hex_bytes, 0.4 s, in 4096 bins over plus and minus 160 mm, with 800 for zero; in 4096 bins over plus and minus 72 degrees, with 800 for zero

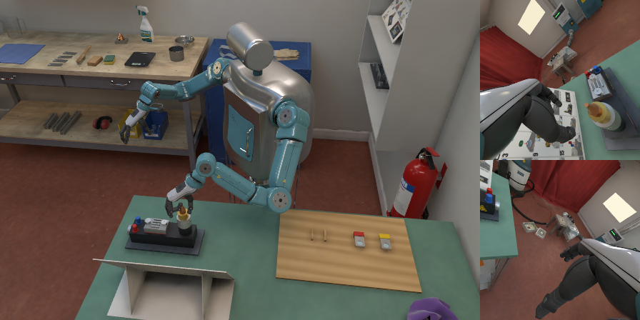R -479 1060 1457, 0 100 0, -84 0 -54, 96, tips 15 -12 123, 21 106 124, 4 106 125. L -230 1054 982, 0 99 -11, 95 3 30, 32, tips 15 -15 124, 15 -79 125, 6 -43 74. Base. Camera 1283, -1 64 77, 100 1 0

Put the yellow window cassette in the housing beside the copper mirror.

800800800800800800000800800800800800800800800800553BE390A80C7D1849AAC800800800800800800800800800800800800
